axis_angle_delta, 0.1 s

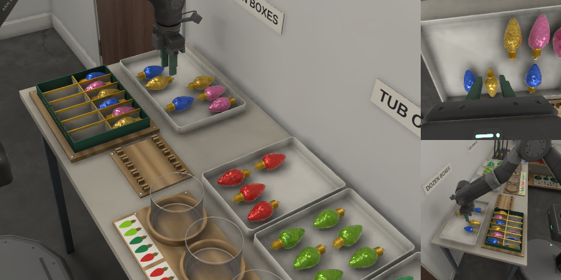R 695 96 830, 0 0 -100, 0 -100 0, 38. Base. Camera 54 -1092 1722, 42 63 -66, 85 -53 4

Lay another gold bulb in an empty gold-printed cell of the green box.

position: 0.1 0.0 -0.8; rotation: -0.53 0.84 -0.09 0.1
base: 0.0 0.0 0.0
